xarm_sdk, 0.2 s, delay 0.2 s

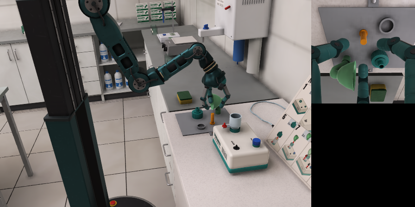R 509 59 107, 0 0 -100, -96 29 0, 51, tips 0 -34 153, 29 17 152, -29 17 153. Base. Camera 418 -1030 682, -13 88 -46, 99 11 -7
arm.set_servo_cartesian([508.7, 58.5, 106.6, 179.8, -0.2, -107.1])
arm.set_gripper_position(296)
arm.move_thumb(0.0, -34.2, 152.7)
arm.move_index(29.4, 17.0, 152.2)
arm.move_middle(-29.3, 16.9, 152.6)
base.move(0.0, 0.0, 0.0)

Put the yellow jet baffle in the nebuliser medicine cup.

arm.set_servo_cartesian([508.9, 58.5, 98.1, 180.2, 0.0, -106.7])
arm.set_gripper_position(293)
arm.move_thumb(0.0, -34.3, 152.7)
arm.move_index(29.4, 17.1, 152.2)
arm.move_middle(-29.4, 16.7, 152.6)
